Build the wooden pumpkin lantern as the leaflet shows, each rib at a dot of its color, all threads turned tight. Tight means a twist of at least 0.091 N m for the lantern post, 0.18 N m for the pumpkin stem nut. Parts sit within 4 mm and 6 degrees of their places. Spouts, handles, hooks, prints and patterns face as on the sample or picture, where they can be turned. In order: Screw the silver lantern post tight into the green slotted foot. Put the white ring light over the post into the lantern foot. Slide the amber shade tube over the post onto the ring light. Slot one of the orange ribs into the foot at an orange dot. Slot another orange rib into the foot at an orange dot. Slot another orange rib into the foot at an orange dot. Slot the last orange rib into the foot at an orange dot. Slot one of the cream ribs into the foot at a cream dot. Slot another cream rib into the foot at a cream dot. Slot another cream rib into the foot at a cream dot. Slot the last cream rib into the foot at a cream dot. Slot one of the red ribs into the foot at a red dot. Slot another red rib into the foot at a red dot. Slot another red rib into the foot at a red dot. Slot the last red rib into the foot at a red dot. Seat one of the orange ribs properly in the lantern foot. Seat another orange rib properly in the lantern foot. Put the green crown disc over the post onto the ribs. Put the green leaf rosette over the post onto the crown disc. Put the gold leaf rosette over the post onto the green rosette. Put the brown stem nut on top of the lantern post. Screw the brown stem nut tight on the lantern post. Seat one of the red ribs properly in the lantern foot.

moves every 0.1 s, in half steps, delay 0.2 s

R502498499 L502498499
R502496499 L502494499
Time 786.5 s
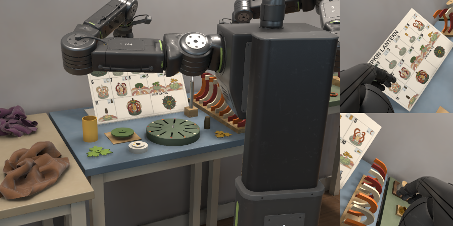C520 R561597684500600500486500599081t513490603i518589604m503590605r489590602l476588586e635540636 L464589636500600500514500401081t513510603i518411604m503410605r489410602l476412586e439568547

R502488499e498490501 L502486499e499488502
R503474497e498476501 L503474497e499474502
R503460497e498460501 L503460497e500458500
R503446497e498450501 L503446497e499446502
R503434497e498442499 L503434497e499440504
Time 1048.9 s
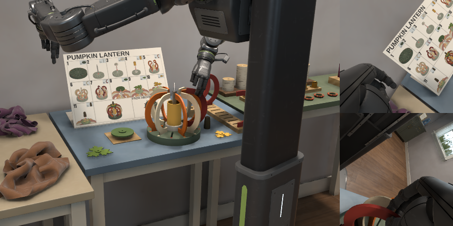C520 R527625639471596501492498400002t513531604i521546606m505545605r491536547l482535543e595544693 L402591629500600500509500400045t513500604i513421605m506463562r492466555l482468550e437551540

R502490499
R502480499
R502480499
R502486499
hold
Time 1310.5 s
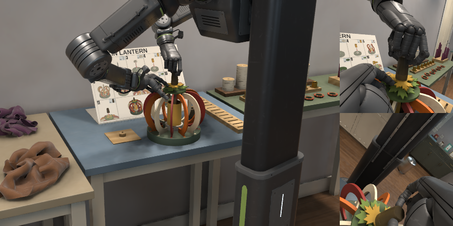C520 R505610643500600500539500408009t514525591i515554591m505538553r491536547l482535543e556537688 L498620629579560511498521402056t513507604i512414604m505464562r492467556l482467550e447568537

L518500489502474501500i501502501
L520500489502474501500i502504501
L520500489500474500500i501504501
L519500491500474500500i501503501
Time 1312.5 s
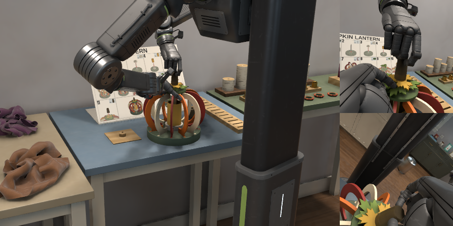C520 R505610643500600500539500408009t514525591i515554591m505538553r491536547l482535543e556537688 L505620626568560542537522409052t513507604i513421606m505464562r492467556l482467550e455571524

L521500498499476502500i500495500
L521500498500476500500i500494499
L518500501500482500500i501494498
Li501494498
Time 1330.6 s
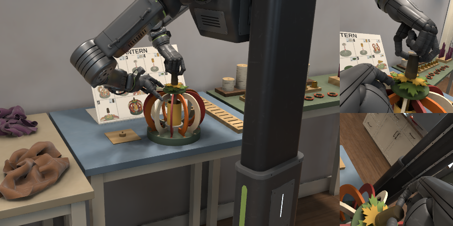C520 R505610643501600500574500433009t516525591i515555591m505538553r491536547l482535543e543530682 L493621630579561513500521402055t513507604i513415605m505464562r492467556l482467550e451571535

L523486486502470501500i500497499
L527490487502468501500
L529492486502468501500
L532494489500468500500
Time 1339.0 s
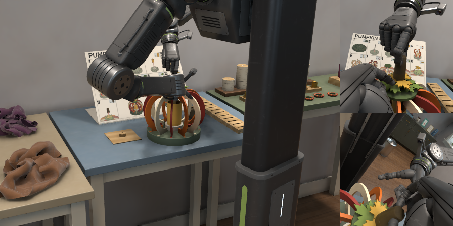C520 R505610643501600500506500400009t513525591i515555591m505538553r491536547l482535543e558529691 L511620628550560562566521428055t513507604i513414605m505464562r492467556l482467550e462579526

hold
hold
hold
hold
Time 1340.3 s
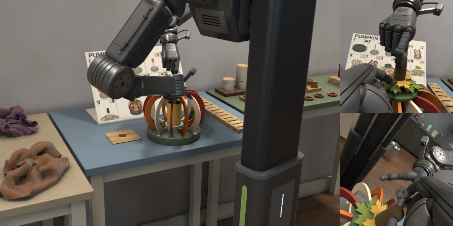C520 R505610643500600500515500401009t516525591i515554591m505538553r491536547l482535543e557529690 L511620628550560563566521428055t513507604i513414605m505464562r492467556l482467550e463578526

R502502499500468500500
R502502499500470500500
R502502499500470500500e474500488
R502502499500470500500
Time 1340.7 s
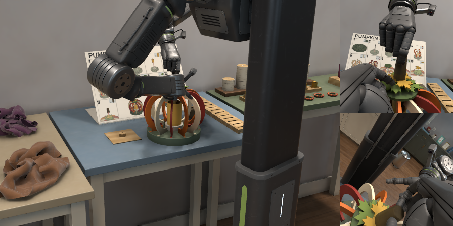C520 R505610643500600500532500405009t516525591i515554591m505538553r491536547l482535543e554530688 L511620628550560563566521428055t513507604i513415605m505464562r492467556l482467550e463578526

R502502499500468500500
R502502499501468498500 L500498500
R502502499501468498500
R504502499500468500500
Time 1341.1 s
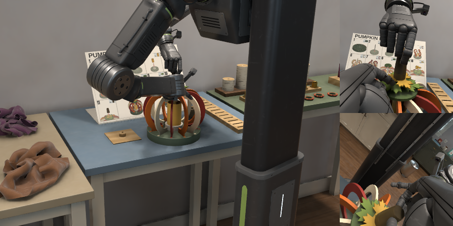C520 R505610643500600500546500411009t516525591i515554591m505538553r491536547l482535543e550530687 L511621628550560562566521427055t513507604i513415605m505464562r492467556l482467550e462579526

R502502499500468500500
R502502499500470500500 L500498500
R502502499500470500500e479498486 L498498499500502500500i499499500
R502502499500478500500 L496498499501504498500
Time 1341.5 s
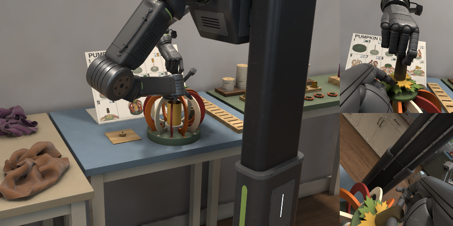C520 R505610643500600500560500420009t516525591i515554591m505538553r491536547l482535543e547530685 L511620628550560562566521428055t513507604i513415605m505464562r492467556l482467550e462579526

L494500498499506498500
L494500498498508499500
L494500500
hold
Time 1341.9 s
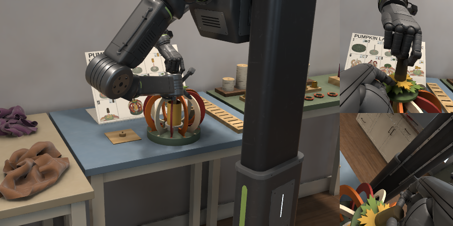C520 R505610643500600500570500428009t516525591i515554591m505538553r491536547l482535543e544530683 L510620628551560562565521427055t513507604i512414605m505464562r492467556l482467550e461578525

L498498499500502500500
L500498500
Li501499500
hold
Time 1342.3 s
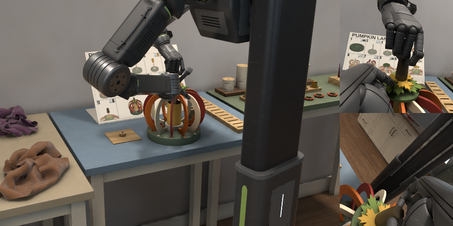C520 R505610643500600500571500429009t516525591i515554591m505538553r491536547l482535543e544530683 L509620628553560560563520425055t513507604i512415605m505464562r492467556l482467550e460577526

hold
R502504501500506500500
R502504501500514500500
R502506501500520500500
R502506501500522500500
R502506501500522500500
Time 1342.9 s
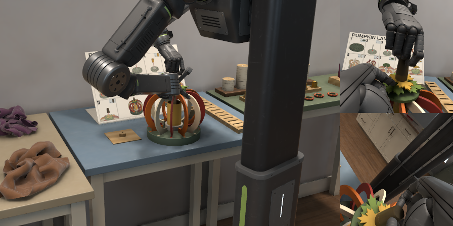C520 R505610643500600500569500427009t516525591i515554591m505538553r491536547l482535543e545530683 L509620628553560560562520424055t513507604i513415605m505464562r492467556l482467550e460577526

R502506501500522500500t502524485i505478485
R502506501500524500500
R502506501500524500500e514498508
R502506501500524500500
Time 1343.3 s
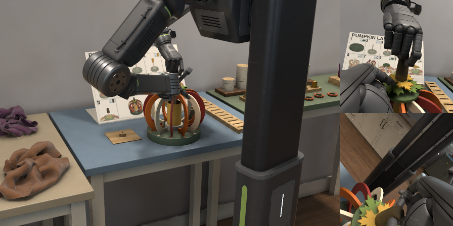C520 R505610643500600500560500420009t515525591i515555591m505538553r491536547l482535543e547530685 L509620628553560560562520424055t513507604i513415605m505464562r492467556l482467550e460577526

R502506501500524500500
R502506501500524500500 Li499499500
R502506501501524498500
R502506501501524498500
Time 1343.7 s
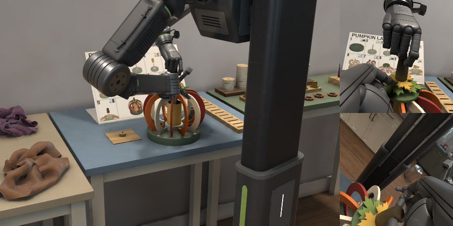C520 R505610643500600500550500413009t515525591i515555591m505538553r491536547l482535543e549530686 L509620628553560560562520424055t513507604i513415605m505464562r492467556l482467550e460577526

R502506501500522500500 Li500499500
R502506501500522500500
R502506501500524500500
R502506501500524500500
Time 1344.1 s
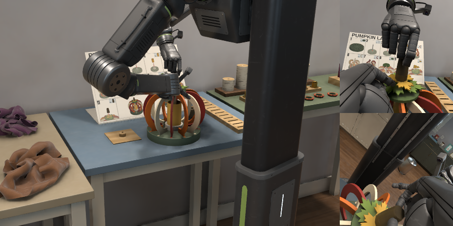C520 R505610643501600500539500408009t515525591i515555591m505538553r491536547l482535543e552530688 L509620628553560560562520424055t513507604i512415605m505464562r492467556l482467550e460577526

R502506501500524500500
R502506501500524500500e511500505
R502506501500524500500
R502506501500522500500
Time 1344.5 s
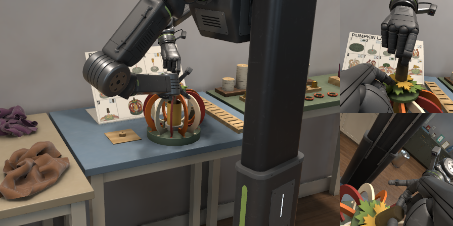C520 R505610643501600500527500404009t515525591i515555591m505538553r491536547l482535543e555530689 L509620628553560560562520424055t513507604i513414605m505464562r492467556l482467550e460577526

R502506501500522500500
R502506501500524500500
R502506501500524500500
R502506501500524500500
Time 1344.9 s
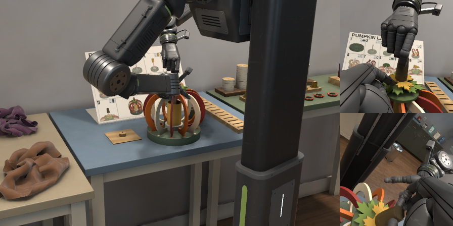C520 R505610643500600500515500401009t514525591i515555591m505538553r491536547l482535543e557529690 L509620628553560560562520424055t513507604i513414605m505464562r492467556l482467550e460577526

R502506501500524500500
R502506501500524500500
R502506501500524500500e511492505
R502506501500524500500
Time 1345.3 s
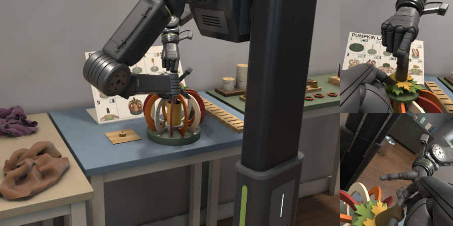C520 R505610643500600500503500400009t514525591i515555591m505538553r491536547l482535543e560529691 L509620628553560560562520424055t513507604i513414605m505464562r492467556l482467550e460577526

R502506501500524500500
R502506501500524500500
R502506501500524500500
R502506501500522500500
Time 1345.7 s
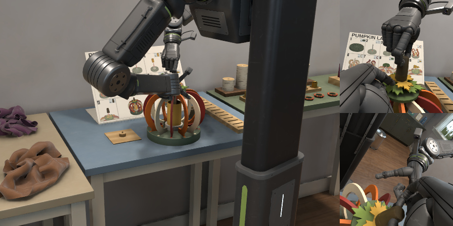C520 R505610643500600500492500400009t514525591i515555591m505538553r491536547l482535543e561527692 L509620628553560560562520424055t513507604i513414605m505464562r492467556l482467550e460577526

R502506501500522500500
hold
R500506500500510500500
hold
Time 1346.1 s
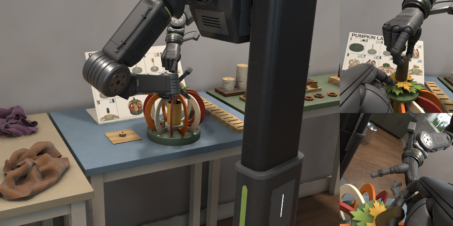C520 R505610643500600500480500402009t513525591i515555591m505538553r491536547l482535543e563526693 L509620628553560560562520424055t513507604i513414605m505464562r492467556l482467550e460577526

hold
hold
R502506501501508498500
R502506501501514498500
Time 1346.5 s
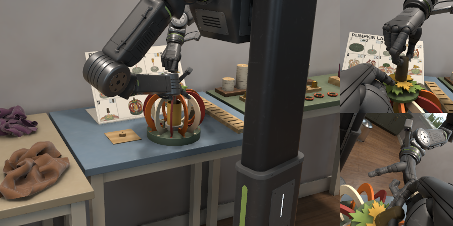C520 R505610643500600500475500403009t513525591i515555591m505538553r491536547l482535543e564526693 L510620628553560560562520424055t513507604i513414605m505464562r492467556l482467550e460577526

R502506501500520500500
R502508501500522500500
R502508501500524500500
R501508502500524500500
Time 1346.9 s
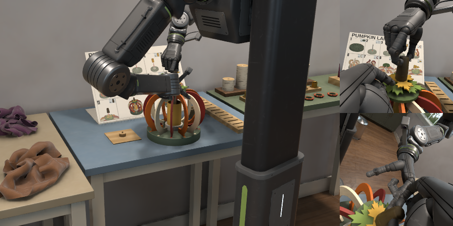C520 R505610643500600500468500405009t513525591i515555591m505538553r491536547l482535543e564525693 L509620628553560560562520424055t513507604i513414605m505464562r492467556l482467550e460577526

R501508502500524500500
R499508502500522500500
R501508502500524500500
R501506502500524500500e500494500
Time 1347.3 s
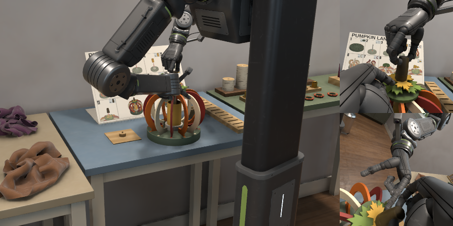C520 R505610643500600500457500410009t513525591i515555591m505538553r491536547l482535543e565523694 L510620628553560560562520424055t513507604i513414605m505464562r492467556l482467550e460577526

R501508502501524498500
R499508502501524498500e496492499
R499508502500524500500
R499508502500524500500 Li500501500
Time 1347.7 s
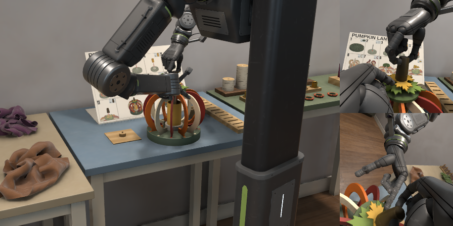C520 R505610643500600500446500416009t513525590i515555591m505538553r491536547l482535543e566521694 L509620628553560560562520425056t513507604i512414605m505464562r492467556l482467550e460577526

R499508502500524500500e478472491
R501508502500522500500e472470488
Re481476493 Li501502501
hold
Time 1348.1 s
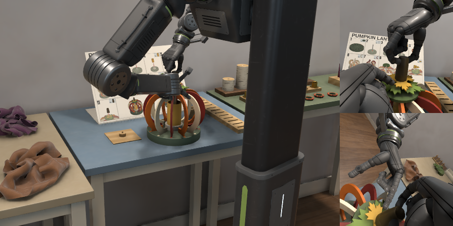C520 R505610643500600500436500423009t512525590i516555591m505538553r491536547l482535543e564517693 L510620628553560560562520425056t513507604i512413604m505464562r492467556l482467550e460577526

hold
Li500503501
Rt507524485i504479486
R501508502501502498500
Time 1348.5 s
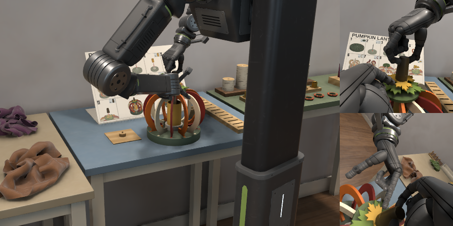C520 R505610643500600500433500426009t512525590i516555591m505538553r491536547l482535543e562514692 L509620627553560560562520425056t513507604i513414605m505464562r492467556l482467550e460576526

hold
hold
hold
L500496500502504501500
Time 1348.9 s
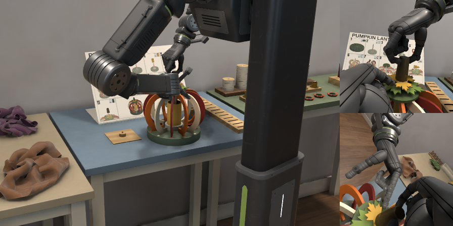C520 R505610643500600500432500426009t513525591i515555591m505538553r491536547l482535543e561513692 L509620628553560560563520425055t513507604i512414605m505464562r492467556l482467550e460576526

L498494499502508501500
L494492498502512501500
L490492497500514500500
L485494496500518500500
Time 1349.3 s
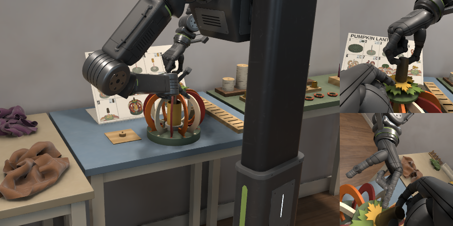C520 R505610643500600500432500427009t513525591i515555591m505538553r491536547l482535543e561513692 L509620627554560559561521423055t513507604i513415605m505464562r492467556l482467550e459576526

L478494496500524500500i500499500
R502508501 L474496495500528500500
L473496494498530499500
L472498496498530499500
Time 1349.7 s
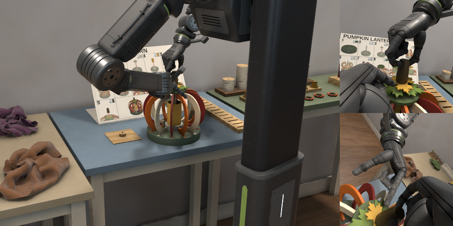C520 R505610643500600500432500427009t514525590i515555591m505538553r491536547l482535543e561513692 L507619627559560555554521419054t513507604i513416605m505464562r492467556l482467550e456573526

L473498500498530499500
L472500504500530500500
L471500508500530500500
L472502509500532500500
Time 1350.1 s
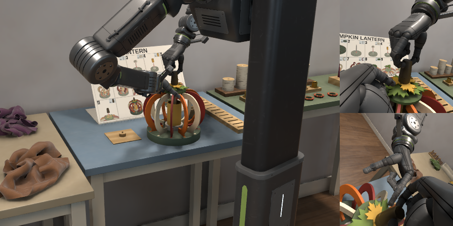C520 R505610643500600500432500427009t514525590i515555591m505538553r491536547l482535543e561513691 L503618626567560544540520411055t513507604i513416605m505464562r492467556l482467550e452568526

L472502509498532499500e494504515
L472502509498532499500e492506521
L472502511498530499500e490504526
L474502511500530500500e492506529
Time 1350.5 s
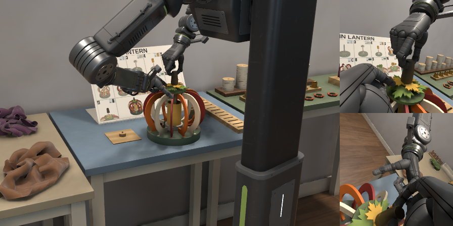C520 R505610643500600500432500427009t514525590i515555591m505538553r491536547l482535543e561513691 L499619627574560530523520405055t513507604i513416605m505464562r492467556l482467550e451568527

L475504514500530500500
L479510517500528500500
L484516520500524500500
L494518519500518500500
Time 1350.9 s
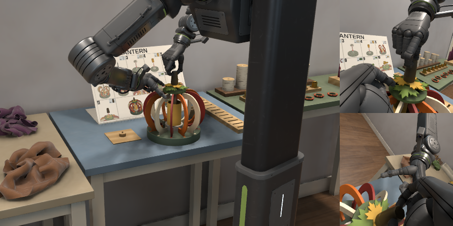C520 R505610643500600500432500427009t514525590i515555591m505538553r491536547l482535543e561513691 L494619628578560518507520402055t513507604i513416605m505464562r492467556l482467550e450569531

L504518514
L506512508
L505506504500502500500
hold
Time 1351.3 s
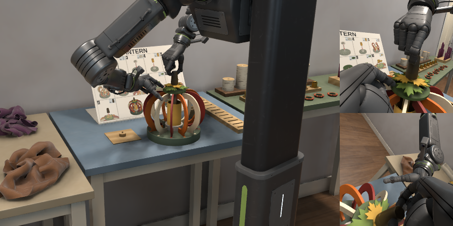C520 R505610643500600500432500427009t514525590i515555591m505538553r491536547l482535543e561513691 L493622631580560510498520402055t513507604i513416605m505464562r492467556l482467550e450572537

L502502501
hold
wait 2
L501500498i500499499
L499500496501498502500
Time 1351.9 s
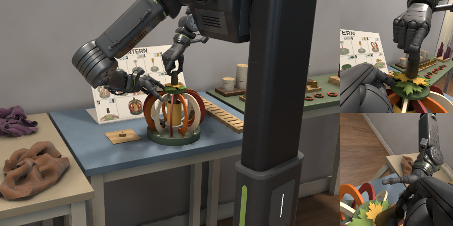C520 R505610643500600500432500427009t515525590i515555591m505538553r491536547l482535543e561513691 L494623631580560510497520402055t513507604i513416605m505464562r492467556l482467550e451573537

L500500492i500498499
L501500490501496502500
Li500496499
Li500496499
Li500496499
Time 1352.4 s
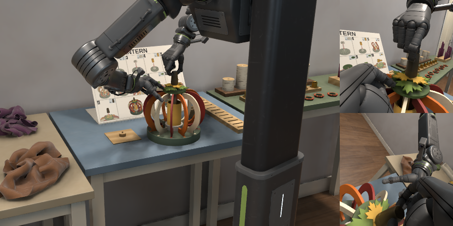C520 R505610643500600500432500427009t515525590i515555591m505538553r491536547l482535543e561513691 L493623630579560511498520402054t513507604i512417606m505464562r492467556l482467550e451572536

Li500499499
Li500501500
hold
hold
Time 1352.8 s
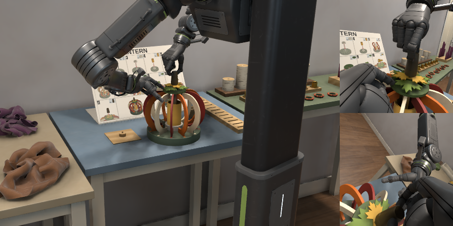C520 R505610644500600500432500427009t515525590i515555591m505538553r491536547l482535543e561513691 L494623630579560512499520402056t513507604i512413605m505464562r492467556l482467550e451572535

L504500501
L506500502
hold
hold
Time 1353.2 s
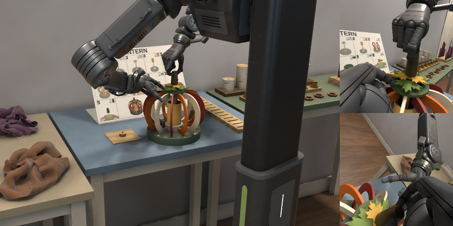C520 R505610644500600500432500427009t515525590i515555591m505538553r491536547l482535543e561513691 L494623630579560512499520402056t513507604i512414604m505464562r492467556l482467550e451572535

L504500499
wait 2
R504506493496506499500e533540516 Li501501501
R503508497498512499500e558570523 Le501502502
R504508501500520500500e566578523 Li502502500e501502504
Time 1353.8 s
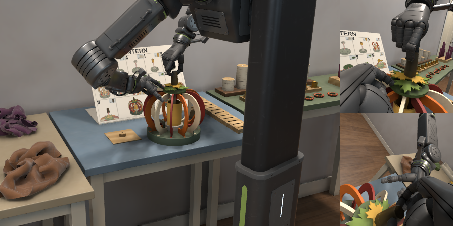C520 R505610644500600500432500427009t515525590i515555591m505538553r491536547l482535543e561513691 L494623630579560512499520402056t513507604i512414604m505464562r492467556l482467550e451572535

R504508501502522501500e556566516
R502508501502524501500
R502508501500524500500 Li501503501
R501508502500524500500 Li501505502
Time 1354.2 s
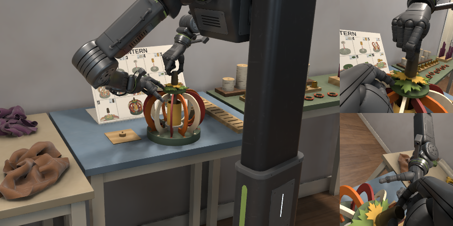C520 R505610643501600499427500432009t514525590i515555591m505538553r491536547l482535543e569522695 L494623630579560512499520402055t513507604i513414604m505464562r492467556l482467550e451572535

R501508502500524500500 Li502507502
R502508501500524500500 Li502509502
R501508502500524500500 Li502509502
R501508502500524500500 Li502510502
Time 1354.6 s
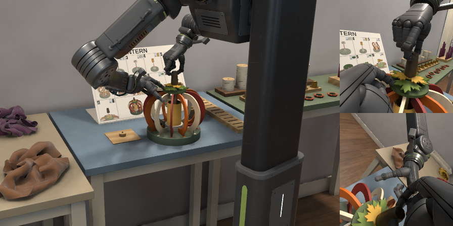C520 R505610643500600500420500441009t513525590i515555591m505538553r491536547l482535543e575528695 L494623630579560512499520402055t513507604i512415605m505464562r492467556l482467550e451572535

R501506502500522500500 Li502510502
R501506502500518500500 Li502511502
hold
hold
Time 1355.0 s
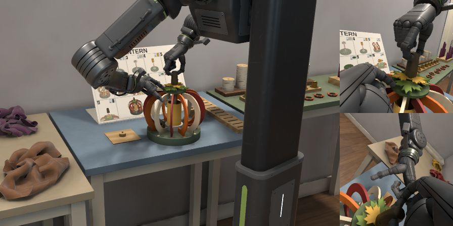C520 R505610643500600500413500450009t513525590i515554591m505538553r491536547l482535543e579534695 L494623630579560512499520402054t513507604i513418605m505464562r492467556l482467550e451572535

hold
hold
hold
R502508501500508500500t508524484i504479487
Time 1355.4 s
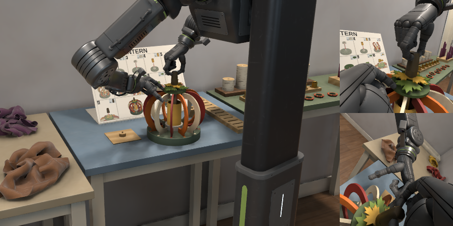C520 R505610643500600499411500454009t513525590i515554591m505538553r491536547l482535543e580535695 L494623630579560512499520402052t513507604i512422606m505464562r492467556l482467550e451572535

R501508502500516500500
R501508502500522500500
R502510501500524500500
R504510501500524500500
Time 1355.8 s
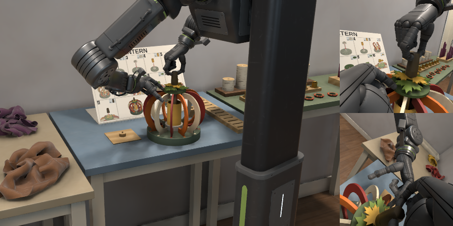C520 R505610643500600500410500456009t514525590i515554591m505538553r491536547l482535543e581536695 L494623630579560512499520402051t513507604i513423606m505464562r492467556l482467550e451572535

R504508499500524500500
R504508499500526500500
R502508499500526500500
R502508499500526500500
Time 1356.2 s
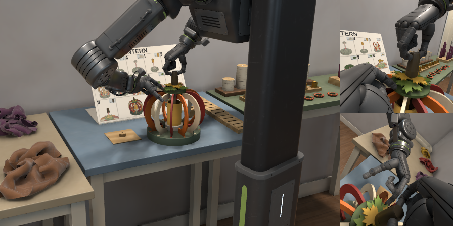C520 R505611644500600500406500467009t515525590i515554591m505538553r491536547l482535543e583541694 L494623630579560512500520402051t513507604i513423606m505464562r492467556l482467550e451572535

R502508499500524500500
R502508499500518500500 Li503505501
hold
hold
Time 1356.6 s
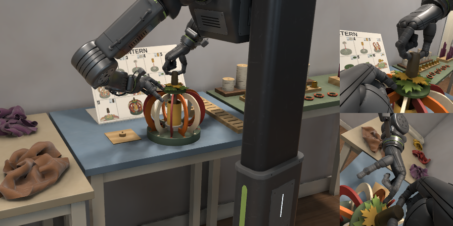C520 R505611644500600499403500478009t515525590i515555591m505538553r491536547l482535543e585545693 L494623630579560512500521402051t513507604i513423606m505464562r492467556l482467550e451572535

hold
R502508499501504498500
hold
hold
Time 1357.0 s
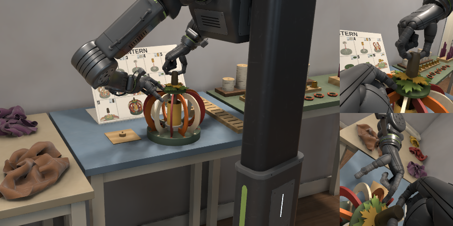C520 R505611644499600500401499483009t515525590i515555591m505538553r491536547l482535543e586546693 L494623630579560512500520402051t513507604i513423606m505464562r492467556l482467550e451572535

hold
R502508499500508500500
R502508499500514500500
R502508499500520500500
R502508501500522500500
